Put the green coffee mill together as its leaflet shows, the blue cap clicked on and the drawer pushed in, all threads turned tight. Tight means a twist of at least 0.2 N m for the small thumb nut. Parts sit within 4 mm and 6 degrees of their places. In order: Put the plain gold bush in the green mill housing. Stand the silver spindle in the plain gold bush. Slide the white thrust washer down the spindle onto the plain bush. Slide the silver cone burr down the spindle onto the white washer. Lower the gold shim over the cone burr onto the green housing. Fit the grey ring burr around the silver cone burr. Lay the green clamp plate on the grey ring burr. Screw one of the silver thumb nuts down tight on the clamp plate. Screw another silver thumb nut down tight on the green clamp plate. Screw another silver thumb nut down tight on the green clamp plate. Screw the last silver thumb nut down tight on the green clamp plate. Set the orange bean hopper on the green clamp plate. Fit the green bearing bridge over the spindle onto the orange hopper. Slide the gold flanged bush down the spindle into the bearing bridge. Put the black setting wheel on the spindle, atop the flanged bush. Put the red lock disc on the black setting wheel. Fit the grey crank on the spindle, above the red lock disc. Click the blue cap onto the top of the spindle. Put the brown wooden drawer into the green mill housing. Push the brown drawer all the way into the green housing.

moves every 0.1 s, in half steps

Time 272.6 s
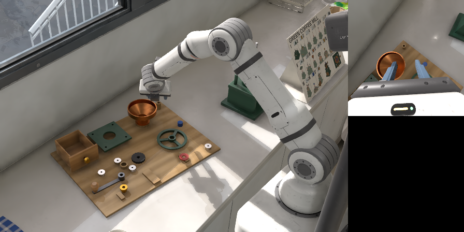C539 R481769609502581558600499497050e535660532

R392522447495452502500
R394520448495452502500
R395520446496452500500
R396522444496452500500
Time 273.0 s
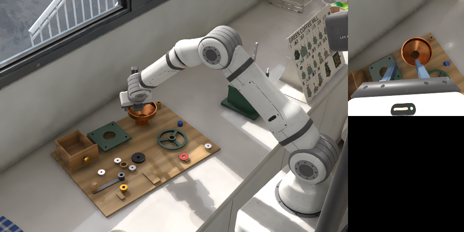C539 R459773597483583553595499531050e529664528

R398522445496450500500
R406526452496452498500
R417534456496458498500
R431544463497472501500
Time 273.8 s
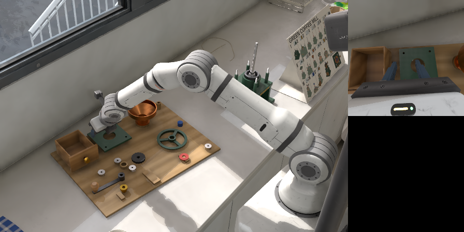C539 R429790582465585540575500566050e515682526

R495512497
R498506499
hold
hold
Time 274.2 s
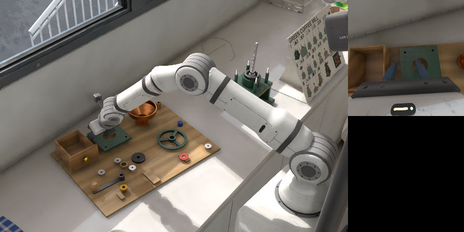C539 R429792582465585540575500566050e514684526

hold
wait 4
R500508500500502500500
R499516502
R499524502500502500500
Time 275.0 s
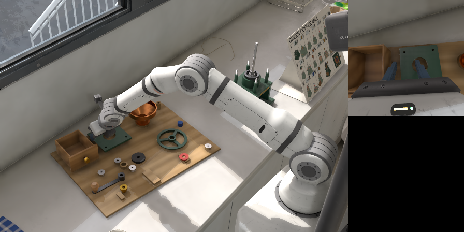C539 R429794582465585540576500565050e514685526

R499526502500502500500
R500522500
R498514499
R500506500
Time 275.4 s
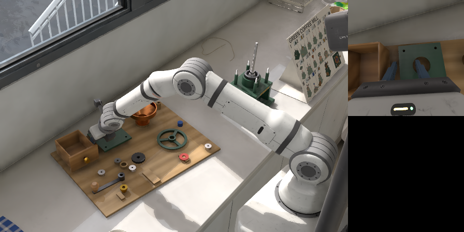C539 R428799582466585541577500564050e512688526

R500504500
hold
hold
R500500500500500500460
R500500500500500500460
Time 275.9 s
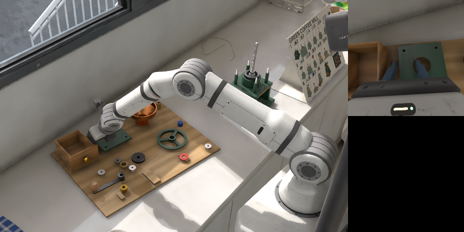C539 R428799582466585541577500564050e512689526

R502500501500500500460
R502500501500500500460
R500498500500500500461
hold
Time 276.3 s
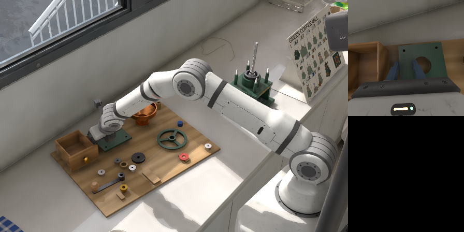C539 R428799582466585541577500564037e512689527

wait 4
R501498498
hold
hold
hold
R502486501
R503470499
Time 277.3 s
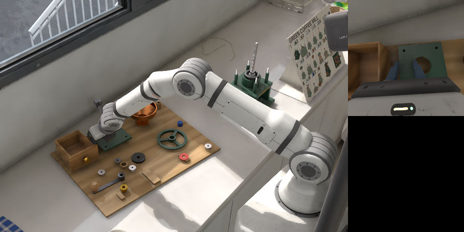C539 R428798582466585541577500564037e512689526

R507442504
R516420508500504500500
R539410521501516498500
R560410532501528498500
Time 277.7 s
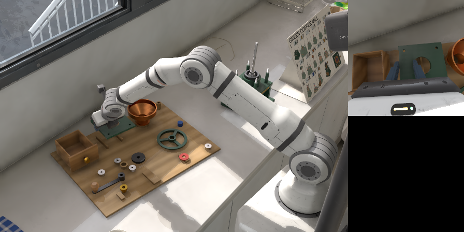C539 R434782585469585543581500558037e517678525

R572416539501530498500
R579422542500530500500
R586430546500532500500
R590436548501536498500
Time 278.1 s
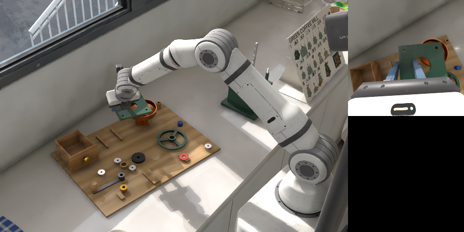C539 R451767594479585548592501539037e527665526

R593444550501538498500
R595448551501536498500
R597450552501534498500
R597448552501532498500
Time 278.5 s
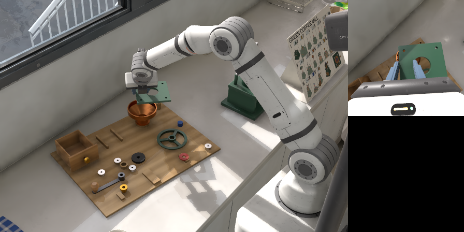C539 R470756605492585552599500514037e537656528

R595448551501532498500
R596450549501534498500
R594450548501534498500
R594450548500532500500
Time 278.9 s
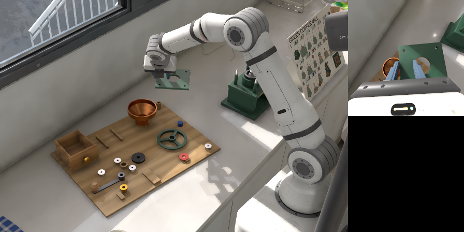C539 R490746615505585553600500490037e546650529

R595448551500532500500
R596448549501532498500
R594450548501534498500
R594450548501534498500
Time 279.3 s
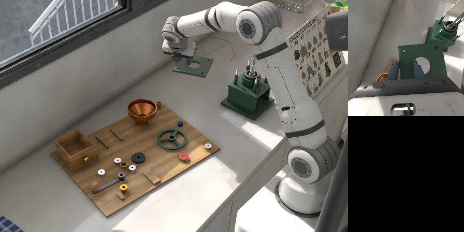C539 R510736626517585550594501467037e555646532

R596450549501532498500
R594450548501534498500
R597454547501538498500
R599462548501536498500
